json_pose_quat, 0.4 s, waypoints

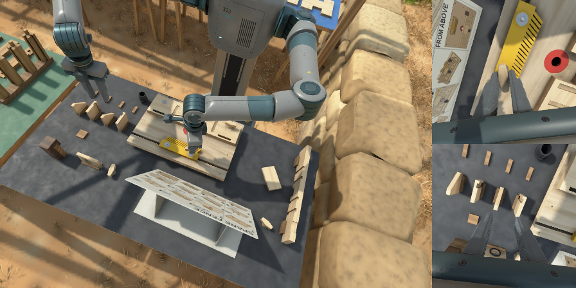R 623 -379 1000, -1 0 -100, -18 98 0, 42. L 644 16 922, 0 0 -100, -88 -47 0, 19. Base. Camera 1047 154 1748, -48 -6 -87, -34 93 13
{"right": {"position": [0.623, -0.379, 1.000], "rotation": [0.003, 0.090, -0.996, 0.000], "gripper": 0.042}, "left": {"position": [0.644, 0.016, 0.922], "rotation": [0.000, 0.858, -0.513, -0.002], "gripper": 0.019}, "base": [0.000, 0.000, 0.000]}

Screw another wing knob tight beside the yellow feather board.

{"right": {"rotation": [0.003, 0.090, -0.996, 0.001]}, "left": {"position": [0.645, 0.017, 0.903], "gripper": 0.000}}
